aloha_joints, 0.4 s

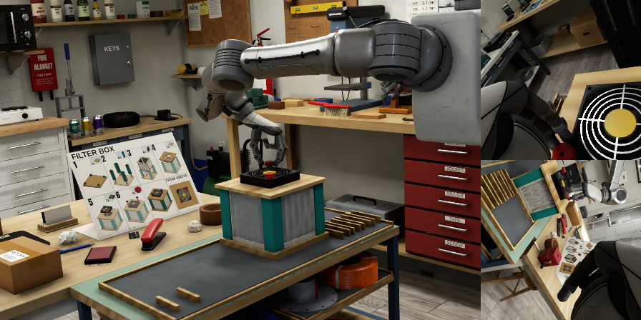R joints 19 68 7 94 104 -77 -87, 624 -521 342, 57 1 -82, 5 100 5, 25, tips 14 22 134, 16 80 135, 7 47 80, -11 43 71. L joints 84 35 -101 56 -37 79 65, 634 77 231, 0 1 -100, 73 68 1, 26, tips 15 -29 134, 26 -71 135, 7 -72 135, -11 -44 71. Torso joints 802. Base. Camera -639 1319 617, 73 -65 -21, -67 -74 -7
[1.464, 0.615, -1.770, 0.973, -0.638, 1.373, 1.129, 0.25, 0.015, -0.029, 0.134, 0.026, -0.071, 0.135, 0.007, -0.072, 0.135, -0.011, -0.044, 0.071, 0.335, 1.192, 0.114, 1.640, 1.811, -1.338, -1.520, 0.24, 0.014, 0.022, 0.134, 0.016, 0.080, 0.135, 0.007, 0.047, 0.080, -0.011, 0.043, 0.071, 0.802, 0.000, 0.000, 0.000]

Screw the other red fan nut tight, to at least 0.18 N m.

[1.452, 0.657, -1.754, 1.033, -0.627, 1.287, 1.218, 0.19, 0.015, -0.033, 0.134, 0.026, -0.068, 0.136, 0.007, -0.072, 0.135, -0.011, -0.044, 0.071, 0.337, 1.191, 0.112, 1.639, 1.810, -1.338, -1.520, 0.24, 0.014, 0.022, 0.135, 0.016, 0.079, 0.135, 0.007, 0.047, 0.080, -0.011, 0.044, 0.070, 0.802, 0.000, 0.000, 0.000]
